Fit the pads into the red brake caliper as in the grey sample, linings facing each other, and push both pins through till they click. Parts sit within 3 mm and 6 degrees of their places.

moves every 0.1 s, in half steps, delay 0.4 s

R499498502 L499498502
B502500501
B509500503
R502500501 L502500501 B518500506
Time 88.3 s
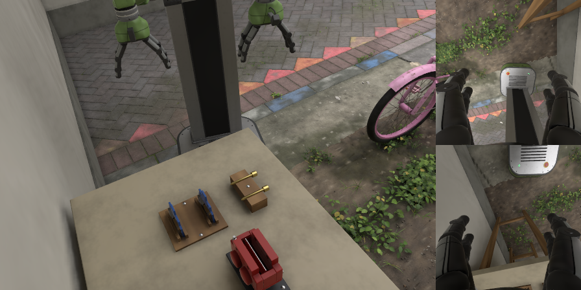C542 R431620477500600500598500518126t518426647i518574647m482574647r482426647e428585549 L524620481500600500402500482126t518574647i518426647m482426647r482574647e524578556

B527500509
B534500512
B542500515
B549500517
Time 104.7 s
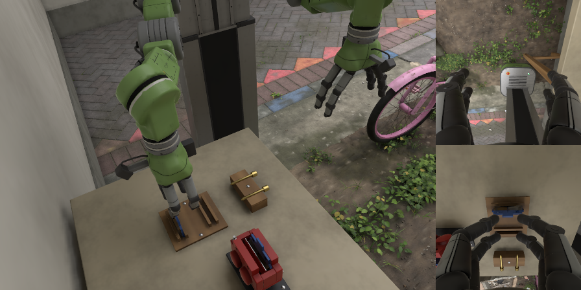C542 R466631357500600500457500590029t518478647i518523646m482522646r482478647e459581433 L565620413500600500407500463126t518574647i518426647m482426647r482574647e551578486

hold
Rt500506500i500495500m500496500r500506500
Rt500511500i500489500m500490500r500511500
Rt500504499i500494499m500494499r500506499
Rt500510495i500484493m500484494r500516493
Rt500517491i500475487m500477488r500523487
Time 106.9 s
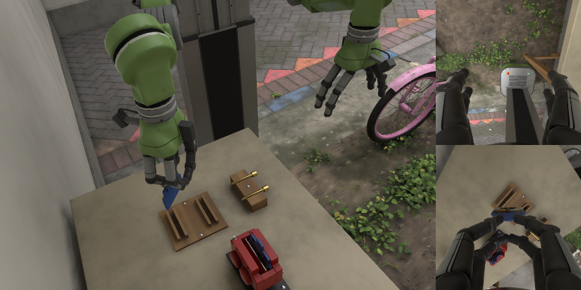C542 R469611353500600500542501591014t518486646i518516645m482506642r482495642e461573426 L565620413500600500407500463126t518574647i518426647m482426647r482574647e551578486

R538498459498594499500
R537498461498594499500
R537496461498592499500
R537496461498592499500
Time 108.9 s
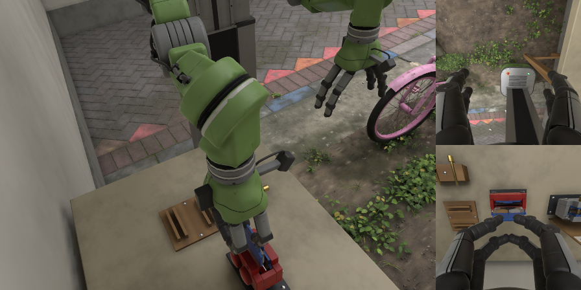C542 R496614323500600501544501410014t518486646i518516645m482506642r482495642e475569396 L565620413500600500407500463126t518574647i518426647m482426647r482574647e551578487

hold
hold
R500500504
R498504504500502500500
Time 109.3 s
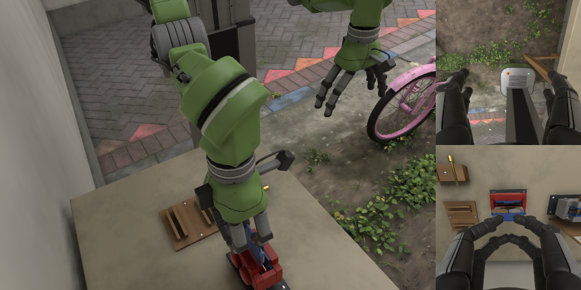C542 R496613324500600501544500410014t518486646i518516645m482506642r482495642e475569396 L565620413500600500407500463126t518574647i518426647m482426647r482574647e551578487

R498508504
R498508504
R498508504
R496508503
R496508503
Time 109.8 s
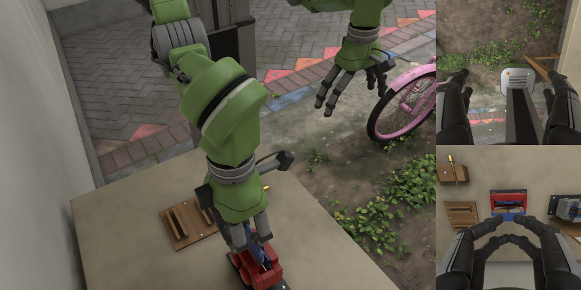C542 R495614324500600501543501410014t518486646i518516645m482506642r482495642e475569396 L565620413500600500407500463126t518574647i518426647m482426647r482574647e551578487

R498510504
R500510504
R500510504
R498508504
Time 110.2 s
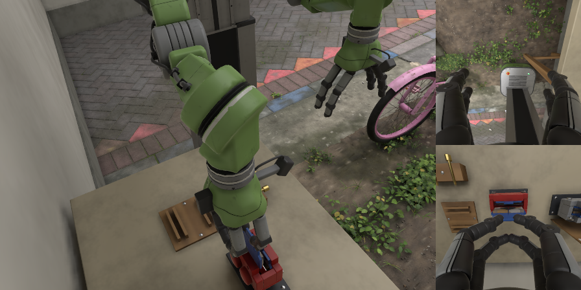C542 R495616324500600501543501410014t518486646i518516645m482506642r482495642e475570396 L565620413500600500407500463126t518574647i518426647m482426647r482574647e551578487

R498508504
R500508504
R501508503
R500510504
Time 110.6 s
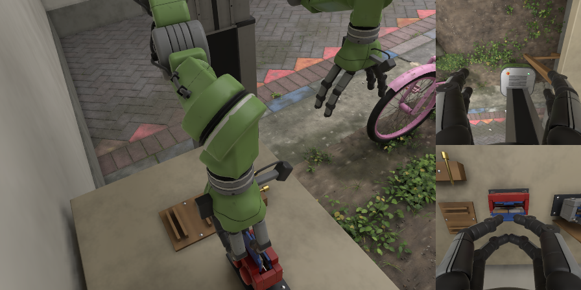C542 R495619324500600501543501410014t518486646i518516645m482506642r482495642e475571397 L565620413500600500407500463126t518574647i518426647m482426647r482574647e551578487

R499508502
R498510504
R500510504
R500510504
